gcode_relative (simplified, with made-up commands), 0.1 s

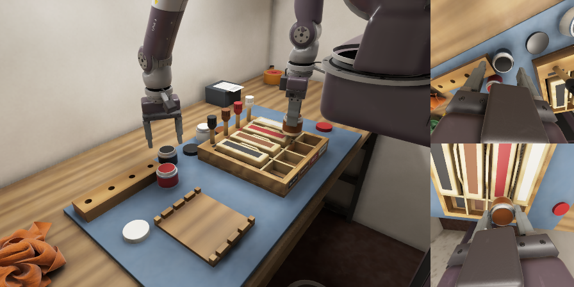R 293 -113 939, 1 0 -100, 33 -94 1, 53. L 540 151 895, 0 1 -100, -58 -82 0, 70. Base. Camera -7 579 1276, 56 -66 -50, -77 -64 -2

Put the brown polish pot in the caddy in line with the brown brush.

T1 G91 G1 X-10.2 Y20.4 Z0.6 A0.1 B0.0 C-3.7 S42.8
T2 G91 G1 X-0.3 Y0.2 Z0.2
